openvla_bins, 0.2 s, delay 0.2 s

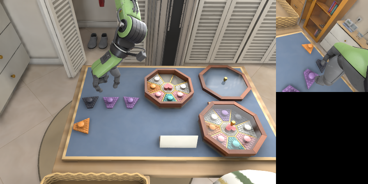R -108 -17 681, 1 65 76, -94 27 -22, 23, tips 15 20 124, 15 73 125, 7 43 74, -10 40 66. Base. Camera 604, 1 -66 -75

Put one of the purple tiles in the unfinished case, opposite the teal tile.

128 138 139 128 128 128 62 128 128 128 128 128 128 128 128 128 128 128 128 128 128 128
